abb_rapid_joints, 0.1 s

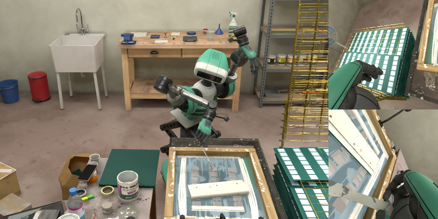R joints 13 133 8 111 -95 84 -114, 493 -463 160, -30 -34 -89, 72 -70 3, 11, tips 18 28 107, 18 63 108, 6 45 63, -10 43 56, -22 42 51. L joints 169 -4 -86 37 109 -115 46, 454 -35 480, -16 0 -99, -99 0 16, 96, tips 15 12 123, 21 -106 124, 4 -106 125, -13 -107 122, -28 -104 102. Torso joints 97. Camera 1599 -1692 1178, -67 59 -44, 67 74 -2
T_ROB_R: MoveAbsJ [12.6,133.5,8.4,111.2,-95.4,83.9,-113.8], vmax, fine, tool0;
T_ROB_R: g_MoveTo 11.3;
T_ROB_R: Set_thumb [17.9,27.7,107.5];
T_ROB_R: Set_index [17.6,63.1,108.5];
T_ROB_R: Set_middle [6.1,44.8,63.1];
T_ROB_R: Set_ring [-10.4,42.6,55.8];
T_ROB_R: Set_little [-22.1,41.8,50.9];
T_ROB_L: MoveAbsJ [168.5,-3.6,-86.0,37.4,108.8,-115.2,46.5], vmax, fine, tool0;
T_ROB_L: g_MoveTo 96.0;
T_ROB_L: Set_thumb [15.0,12.0,123.1];
T_ROB_L: Set_index [21.1,-105.6,124.2];
T_ROB_L: Set_middle [4.0,-106.2,125.3];
T_ROB_L: Set_ring [-12.5,-106.9,121.5];
T_ROB_L: Set_little [-28.1,-104.4,102.2];
Set_torso [97.1];

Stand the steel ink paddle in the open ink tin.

T_ROB_R: MoveAbsJ [7.4,136.2,14.2,107.1,-95.8,90.8,-118.8], vmax, fine, tool0;
T_ROB_R: g_MoveTo 0.0;
T_ROB_R: Set_thumb [18.2,39.3,101.4];
T_ROB_R: Set_index [20.1,48.4,101.3];
T_ROB_R: Set_middle [6.1,44.6,63.2];
T_ROB_R: Set_ring [-10.6,42.8,55.6];
T_ROB_R: Set_little [-21.6,41.8,50.9];
T_ROB_L: MoveAbsJ [168.4,-3.5,-86.0,37.6,108.9,-115.1,46.6], vmax, fine, tool0;
